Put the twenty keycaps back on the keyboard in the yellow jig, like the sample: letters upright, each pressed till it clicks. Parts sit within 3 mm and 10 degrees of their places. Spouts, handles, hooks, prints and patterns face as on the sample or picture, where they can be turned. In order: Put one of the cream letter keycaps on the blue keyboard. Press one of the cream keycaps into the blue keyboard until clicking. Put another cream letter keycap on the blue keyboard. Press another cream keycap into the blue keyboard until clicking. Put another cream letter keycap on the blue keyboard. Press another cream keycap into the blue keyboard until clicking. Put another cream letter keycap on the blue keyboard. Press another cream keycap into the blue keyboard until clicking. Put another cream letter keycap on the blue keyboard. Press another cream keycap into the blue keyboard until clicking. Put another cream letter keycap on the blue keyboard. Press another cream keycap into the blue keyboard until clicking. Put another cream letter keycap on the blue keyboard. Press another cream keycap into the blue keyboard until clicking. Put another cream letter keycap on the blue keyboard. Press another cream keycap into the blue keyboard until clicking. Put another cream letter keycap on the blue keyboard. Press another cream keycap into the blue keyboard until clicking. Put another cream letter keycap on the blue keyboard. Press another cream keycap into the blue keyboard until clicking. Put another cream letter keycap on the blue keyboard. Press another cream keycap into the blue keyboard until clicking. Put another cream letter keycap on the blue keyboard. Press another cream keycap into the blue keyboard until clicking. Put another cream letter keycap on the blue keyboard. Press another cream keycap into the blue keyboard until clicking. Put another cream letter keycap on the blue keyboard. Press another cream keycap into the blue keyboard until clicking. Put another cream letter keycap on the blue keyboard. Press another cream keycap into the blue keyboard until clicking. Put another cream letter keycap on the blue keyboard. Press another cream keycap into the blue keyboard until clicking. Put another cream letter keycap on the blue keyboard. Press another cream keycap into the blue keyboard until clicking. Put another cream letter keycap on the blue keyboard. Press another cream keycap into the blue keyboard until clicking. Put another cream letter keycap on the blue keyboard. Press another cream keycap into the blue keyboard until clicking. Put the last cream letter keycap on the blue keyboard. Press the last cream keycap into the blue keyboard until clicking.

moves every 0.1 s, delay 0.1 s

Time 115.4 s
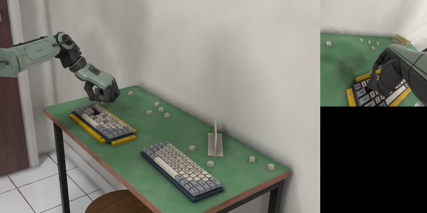C524 R449653598504598517598499478002t522541629i525570631m508553579r486551571e380586513

R494500493499518501500
R494500492499518500500
R493500492499518500500
R493500492499518501500
R494500493500518501500
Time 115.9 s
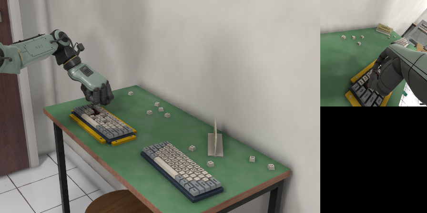C524 R446653594510598514584500446002t522541629i525570631m508553579r486551571e381585518

R494501493500519500500
R494501493499519500500
R494502492499518501500
R494502493500518501500
R494504493500516501500
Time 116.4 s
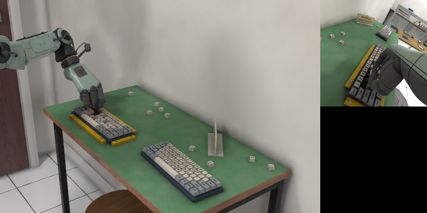C524 R442653589514598510560500420002t522541629i525570631m508553579r486551571e383584525

R496504495499512500500
R498503497499507500500
hold
hold
hold
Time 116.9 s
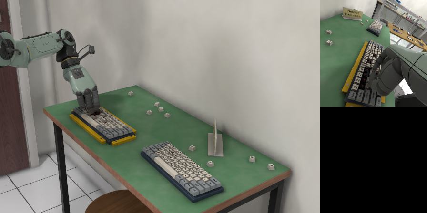C524 R441655587515599508547500412002t522541629i525570631m508553579r486551571e385583529

R500503500t502506498i501495498m500500499r500500499
R500506500t502506497i501494497m500500498r500501498
R500507500t501507497r500501498
R500506500i501493497m500500498r500501498
R500505500
R499503500t501505498i501495498
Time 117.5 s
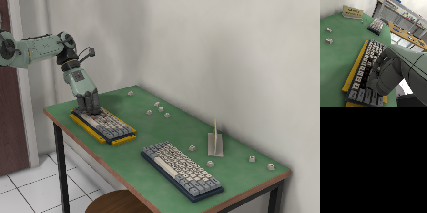C524 R441657587515599508547500412002t523541629i525570631m508553577r486552568e385582530

Rt500502499i500498499m500500501
R500501500t500499500i500500499r500500501
Ri500501499
Rt500498501i500501500
Rt500498500i500502500
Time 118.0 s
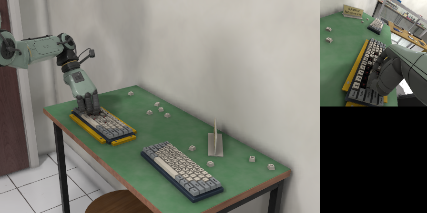C524 R441658588515599508547500412002t523541628i525570631m508554577r486552568e385582530

hold
R500498500t500497501
R500495500500500501500t500501501i500498500m500499512r500496511
R500495500496500504500t499506500i500495500
R500498501493500506500i500495500m500500509
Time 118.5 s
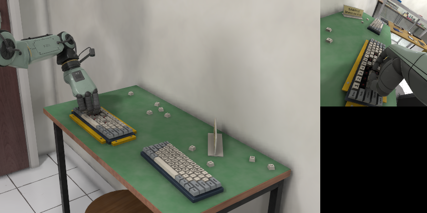C524 R441657587514599507547500412003t523540629i524571631m508552584r486549575e385582530

R501499502492500507500i501495500
R501500501492501508500t500503500i500495500
R500502500494501505500t500503500i500495499
R500504500t500503500
R500508500500503500500t500504500i500499500
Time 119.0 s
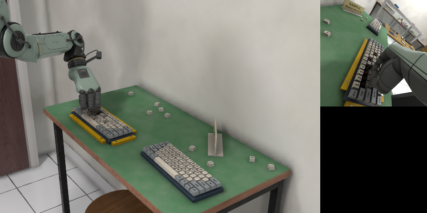C524 R440657587503600494547494412000t522547629i525563631m508552589r486548579e389579539

R500512500500506500500t500501499i500498499
R500517500t501502499i500496499m500500498r500501498
R500521499t502503499i501495499m500500496r500500496
R500521499500500501500t502504500
Rm500500496r500500497
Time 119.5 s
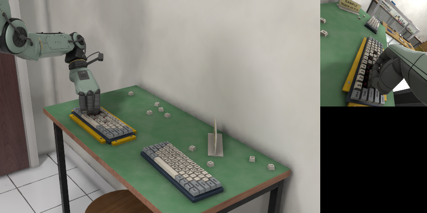C524 R441659588504600495541494409000t521548625i526563627m508553586r486548577e391577542

Rm500500496r500500497
Rm500500496r500501497
R500517499r500501497
R500505499t501499502i499499502m500500501r501500500
R501493499499499502500t501492503i498508503m500500505r500499505
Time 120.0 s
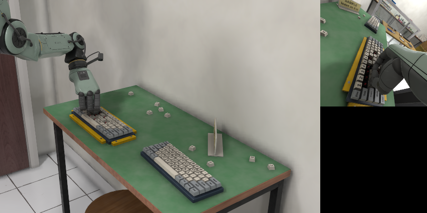C524 R440659588504600496541494409000t522548626i526563627m508553581r486549572e391578542

R505489500499495501500t501488503i498514503m500500506r500499507
R510489501500490500500t500489501i498513501m500500506r500500506
R514493502500486500500m500500503
R517497503500483500500t500498500m500500502
R519499504501482500500
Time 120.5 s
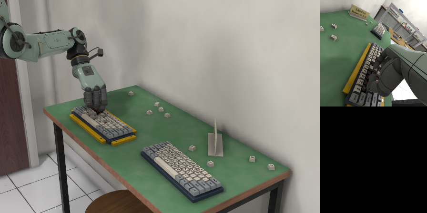C524 R445655588503600495556495417010t522535628i523577630m508552589r487548580e390579538

R519500504501481500500
R519500504501481500500
R518500503501481500500
R519500504501481500500
R519501504501482500500
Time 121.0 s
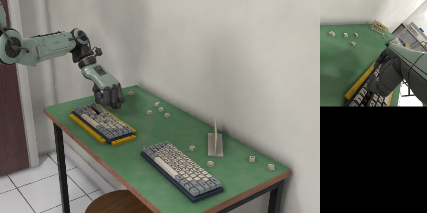C524 R456655590502600497582496443010t522536629i523578630m508552589r487548580e389581532

R519501504501482500500
R519501504501481500500
R519501504501481500500
R519501504501481500500
R519501504501481500500
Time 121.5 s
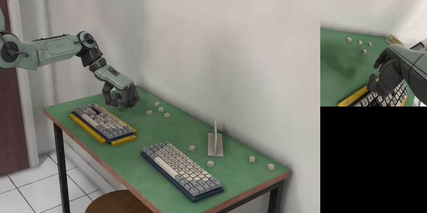C524 R467655593502600498597498475010t522536629i523578630m508552589r487548580e389583526

R519502504501482500500
R519502504501482500500
R519502503501481500500
R519503503501481500500
R519503504501482500500
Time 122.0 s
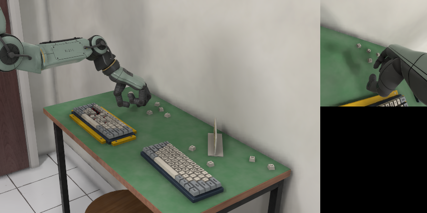C524 R477656595501600499599499510010t522536629i523578630m508552589r487548580e392583523

R519503504501482501500
R519503504501482501500
R519503504501481500500
R519504504501482500500
R517505503501485500500
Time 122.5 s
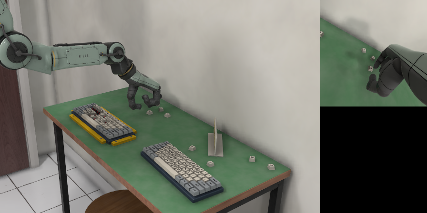C524 R487658597500600500590500544010t522536629i523578630m508552589r487548580e398582524

R513506502500488500500
R507503502500493500500
hold
hold
R499500499
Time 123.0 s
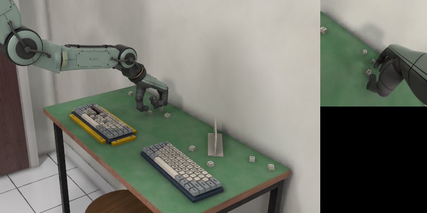C524 R492660598500600500582500557010t522536629i523578630m508552589r487548580e405579526

hold
hold
R500504505
R499508508500499500500t500502500i500499500
R499508507t500501500
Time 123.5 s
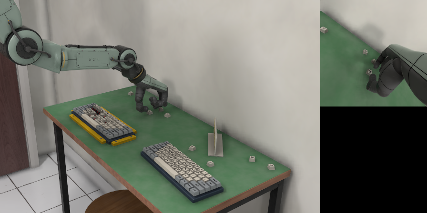C524 R492661599500600500582500557010t522536629i523578630m508552589r487548580e405579527

R499507503t500503499i500497499m500500498r500500498
R499504501t499502500i500498500m499500500r500500499
Rt500501500i500499500
Rt500501499i500498499m500500497r500501497
Ri500498499r500500496
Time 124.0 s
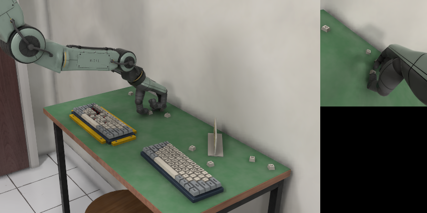C524 R491664600500600500582500558006t522538628i524575630m507552589r487548579e406578528

Rt500499501i500500501m500500502r500500502
Rt500502501i500497501
Rt500503501i500496501m500500503
Rt500504500i501495500r500500501
Rt500504500
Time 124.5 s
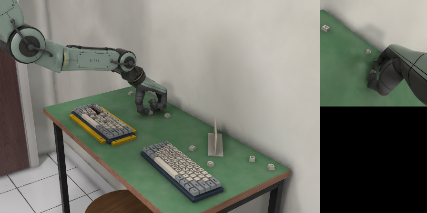C524 R491664600500600500582500558002t522541629i524571631m508552590r487549580e406578528

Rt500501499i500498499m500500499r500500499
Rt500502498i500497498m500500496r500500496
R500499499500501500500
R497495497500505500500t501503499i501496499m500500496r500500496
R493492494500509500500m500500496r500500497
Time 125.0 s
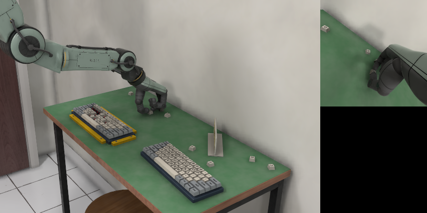C524 R491663600500600500583500556001t522541628i524570631m508552586r487549576e406578528

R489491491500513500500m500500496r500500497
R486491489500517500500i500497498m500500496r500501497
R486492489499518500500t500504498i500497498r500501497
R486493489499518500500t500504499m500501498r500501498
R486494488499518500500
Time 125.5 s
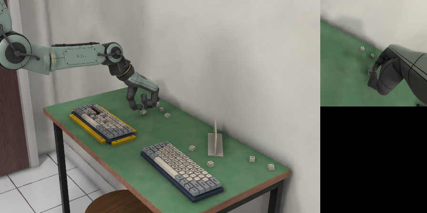C524 R484658594500600500596500527000t523545627i525567629m508553580r487550571e396582523

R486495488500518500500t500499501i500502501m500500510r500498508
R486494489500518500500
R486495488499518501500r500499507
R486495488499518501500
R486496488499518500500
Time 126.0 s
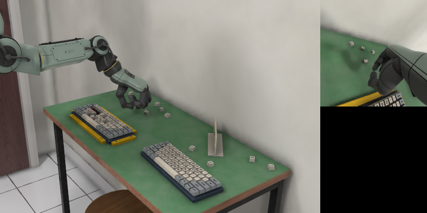C524 R477655588500600500600500496000t523544628i525569630m508552590r487548579e391584521

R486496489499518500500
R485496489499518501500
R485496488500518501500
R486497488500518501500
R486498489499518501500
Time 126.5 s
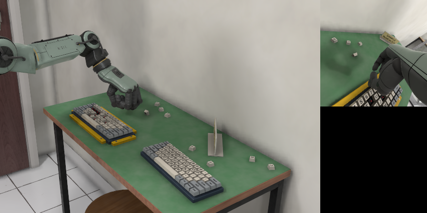C524 R469653582501600501593500462000t523544628i525569630m508553590r487548580e388584520

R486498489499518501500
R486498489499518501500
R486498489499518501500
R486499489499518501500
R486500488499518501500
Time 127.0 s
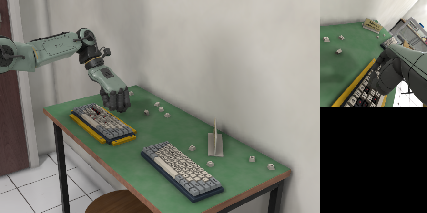C524 R461651575500600500574500433000t523544628i525569630m508553590r487548580e388584522

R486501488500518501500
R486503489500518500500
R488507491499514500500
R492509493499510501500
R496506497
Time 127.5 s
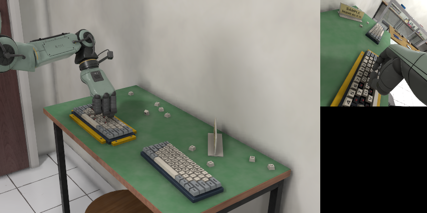C524 R454653570501600500551499414000t523544628i525569630m508553590r487548580e388584523

hold
R501500500500500500500
hold
R501499501t499498501i499502501
R504497504501500499500t500494500i499506500
R508495508502499497500t500492500i499508500
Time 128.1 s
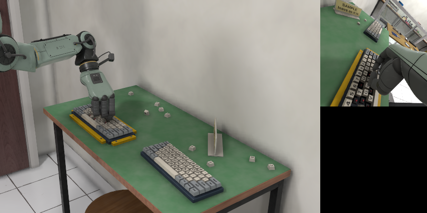C524 R454654569500600500548500412000t522544628i525569630m508553590r487548580e388583523

R516496515504497493500
R523498521506496490500
R528502525508496488500
R532505528509496487500
R533507529509495486500
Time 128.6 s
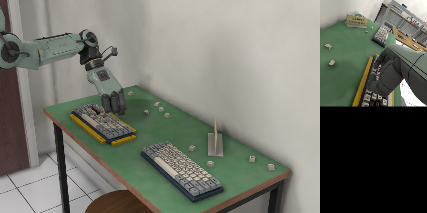C524 R464653579514599509552500415010t522536628i524577630m508553590r487548580e390582527

R532509529509495486500
R529510527509495488500
R526510523508496490500
R519510515506497492500
R511509509504498495500
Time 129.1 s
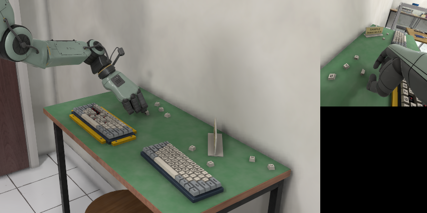C524 R482658594534591525559500420010t522536628i524577630m508553590r487548580e396579535

R504505504
R501501502501500499500
R500500500
hold
R500501500
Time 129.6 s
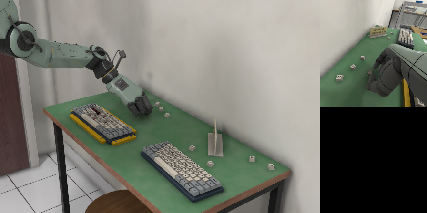C524 R485660597538588529561500420010t522536628i524577630m508553590r487548580e398578537

R504505501
R507508502
R506508502
R504506502
R501504500
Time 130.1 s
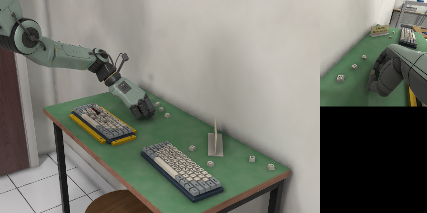C524 R488663598538588529561500421010t522536628i524577630m508553590r487548580e400576540

hold
hold
Rt500501500i500498500
Rt500505500i501495500
hold
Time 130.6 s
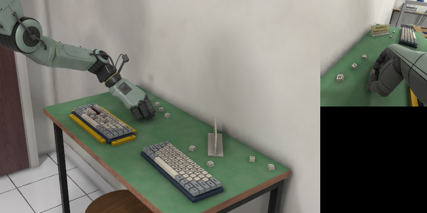C524 R488664598538588529561500421009t523536628i524576630m508553590r487548580e401576541

Ri500495500
Ri500495500
Rt500496500i499500500
Rt500499499i500499499m500500498r500501499
Rt500501498i500499498m500499496r500500496
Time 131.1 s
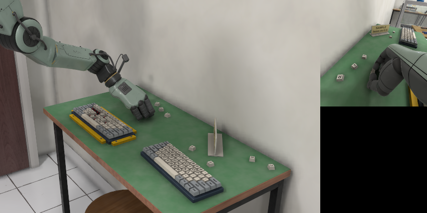C524 R488664598538588529561500421005t522538629i524571631m508553590r487548580e401576541

Rt500503499i501497499
Rt500501500m500500496r500500496
Rt500501500i500498500m500500496r500501497
Rt500502500
Rm500501498r500501498
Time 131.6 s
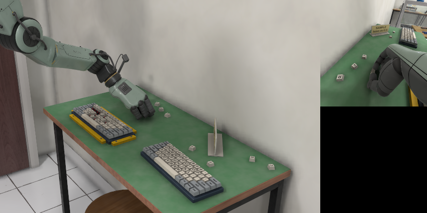C524 R488664598538588529561500421003t522539628i524569630m508552583r487549574e401576541

R501499500500499500500i500498499
R501496500498496502500t500503499i500497499
R500493500496492505500m500500499
R500493500494489507500r500500499
R500494499492487508500
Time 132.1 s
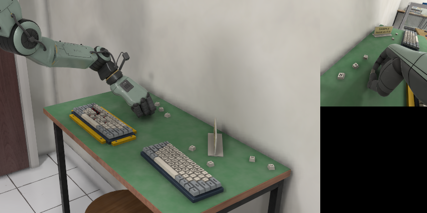C524 R488662598531591528567500426002t522539628i524569630m508553581r487550572e400577539

R500495500490486509500m500500499
R500496500490485508500
R500497501490485507500
R499497500490486507500t501504499r500501499
R499497501489486506500i501497499m500500499
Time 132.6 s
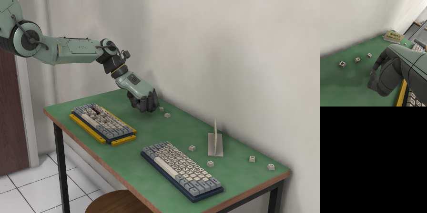C524 R487660597510598516585500447002t522539628i524569630m508553580r487550571e402577537

R499498501489486506500
R498499501489486505500
R498498501488486504500
R498498501488485504500
R498499501488485504500
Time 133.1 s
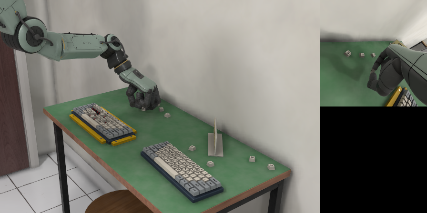C524 R485659597499600495596500471002t523540628i525569631m508553579r487551571e404575540

R497499501488486502500
R497499502488486501500
R497500501487486501500
R497500501487486501500
R497500501488486500500
